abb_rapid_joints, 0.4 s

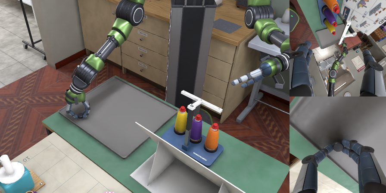R joints 37 25 42 -32 -39 -125, 494 -577 847, -1 4 -100, -32 95 5, 21, tips 0 -20 146, 12 19 147, -12 18 147. L joints 9 21 77 80 -76 136, 627 88 1140, -7 -78 -62, 70 -48 53, 126, tips 0 75 145, 12 -74 147, -12 -74 147. Torso joints 826. Base. Camera 1504 -257 1787, -77 -1 -63, -1 100 0
T_ROB_R: MoveAbsJ [37.4,24.8,41.9,-32.4,-38.9,-125.2], vmax, fine, tool0;
T_ROB_R: g_MoveTo 21.0;
T_ROB_R: Set_thumb [0.0,-19.7,146.0];
T_ROB_R: Set_index [11.5,19.0,146.9];
T_ROB_R: Set_middle [-11.5,17.7,146.8];
T_ROB_L: MoveAbsJ [8.6,21.3,76.5,80.2,-76.4,136.0], vmax, fine, tool0;
T_ROB_L: g_MoveTo 126.1;
T_ROB_L: Set_thumb [0.0,75.2,145.4];
T_ROB_L: Set_index [11.5,-74.1,146.5];
T_ROB_L: Set_middle [-11.5,-74.1,146.5];
Set_torso [826.4];
Set_base [0.0,0.0,0.0];

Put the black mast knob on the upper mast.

T_ROB_R: MoveAbsJ [31.0,16.4,64.0,-25.1,-50.2,-136.1], vmax, fine, tool0;
T_ROB_R: g_MoveTo 1.8;
T_ROB_R: Set_thumb [0.0,1.5,135.5];
T_ROB_R: Set_index [11.5,2.7,140.6];
T_ROB_R: Set_middle [-11.5,3.8,140.6];
Set_base [-0.1,-0.1,0.0];
